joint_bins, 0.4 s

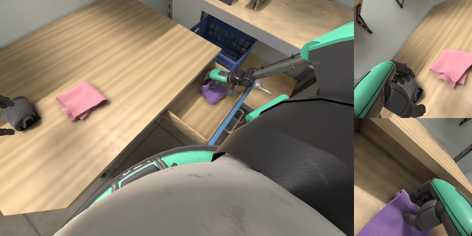R joints 88 82 -142 93 71 20 7, 385 -428 698, 20 7 -98, 91 35 21, 22, tips 15 28 124, 21 64 125, 4 65 125, -13 65 121, -27 67 109. L joints 68 94 -74 139 47 -48 53, 424 265 954, 14 -2 -99, -98 16 -15, 62, tips 15 -9 125, 21 -86 126, 4 -86 126, -13 -86 122, -28 -88 109. Torso joints 265. Base. Head -30 62. Camera 97 -32 1294, 31 -23 -92, -50 -87 5

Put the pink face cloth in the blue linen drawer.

106 131 154 128 120 124 132 83 128 125 128 128 131 128 128 131 128 128 131 128 128 132 128 128 128 128 128 128 128 128 166 128 128 128 128 128 128 128 128 128 128 128 128 128 128 128 128 128 128 128 128 128
